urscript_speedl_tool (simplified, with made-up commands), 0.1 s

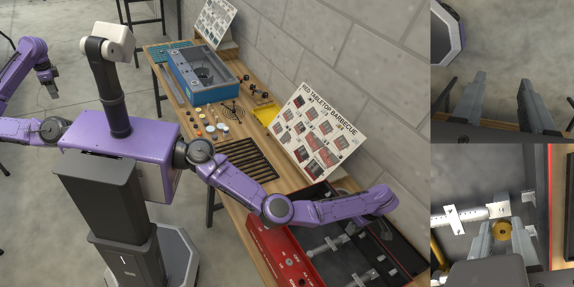R 551 909 453, 0 100 0, 91 -1 41, 24. L -663 736 969, 0 100 0, -42 0 91, 40. Base. Camera 1052, 4 73 69, 100 -5 0

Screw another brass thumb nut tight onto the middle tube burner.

right: speedl(in_tool([0.001, -0.001, 0.068, 0.00, 0.00, 0.00]), a=5)
right: rq_move(198)
left: speedl(in_tool([0.000, 0.000, 0.000, 0.00, 0.00, 0.00]), a=5)
left: rq_move(146)
set_base([0.000, 0.000, 0.00])
